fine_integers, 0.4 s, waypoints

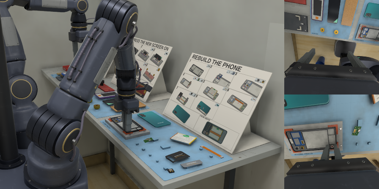R 388 2 32, 0 0 -100, -6 -100 0, 14. L 355 346 241, 0 0 -100, 0 -100 0, 110. Base. Camera -146 -949 515, 51 80 -31, 85 -53 0
38826,165,3163,-31382,900,38,1445,35531,34556,24095,31409,1,-28,11000,0,0,0

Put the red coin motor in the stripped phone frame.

39278,238,3295,-31379,910,-22,0,35532,34581,24084,31416,1,-13,11000,-34,-1,-1
